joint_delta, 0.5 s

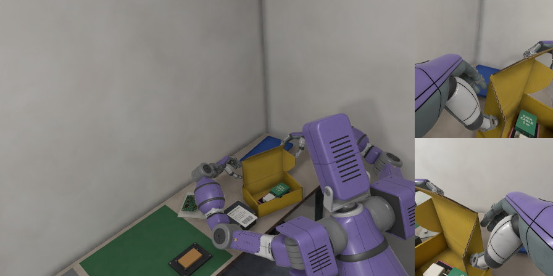R joints 101 44 -51 73 112 -58 1, 644 -137 190, -12 70 -71, 89 39 23, 52, tips 15 13 124, 21 80 125, 4 80 125, -13 81 122. L joints 95 30 -28 65 95 -74 -2, 654 118 189, -18 -69 -70, -86 46 -23, 51, tips 15 -14 124, 21 -80 125, 4 -80 125, -12 -81 122. Torso joints 344. Base. Camera -607 688 1291, 79 -28 -55, -41 -90 -13

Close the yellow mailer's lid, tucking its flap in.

R461522486613458567573499t500500500i500500500m500500500r500500500 L436523483632483556575501t500500500i500500500m500500500r500500500 T501 B500500500
